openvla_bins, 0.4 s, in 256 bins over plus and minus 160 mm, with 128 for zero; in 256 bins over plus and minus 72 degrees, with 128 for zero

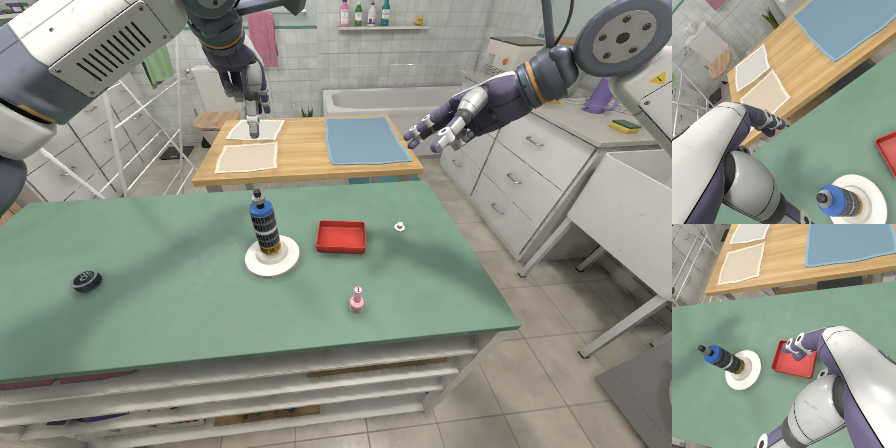R 141 -132 411, -76 61 22, -4 -38 93, 96, tips 15 -12 123, 24 105 124, 6 106 125, -10 40 66, -21 39 60. L -142 -194 471, 0 74 67, 9 67 -74, 96, tips 15 12 123, 23 -106 124, 6 -106 125, -10 -40 66, -22 -39 60. Base. Camera 1387, 0 -74 -67

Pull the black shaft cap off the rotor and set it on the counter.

79 103 94 75 106 171 255 128 128 128 128 128 128 128 128 128 128 128 128 128 128 128 128 128 128 128 128 128 255 128 128 128 128 128 128 128 128 128 128 128 128 128 128 128 128 128 128
